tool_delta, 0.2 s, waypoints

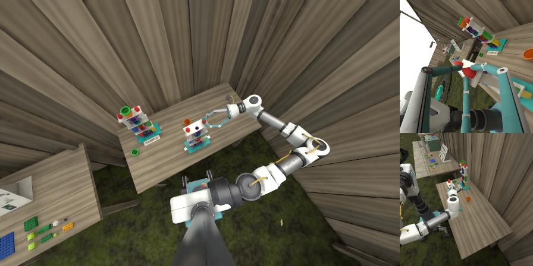R 25 716 356, -94 27 -23, 26 96 5, 25, tips 0 -19 198, 16 9 199, -17 10 198. Base. Camera 1084, 0 93 36, 100 0 0

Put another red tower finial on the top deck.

R500501499500500500487t500500499i499500500m501500500 B500500500
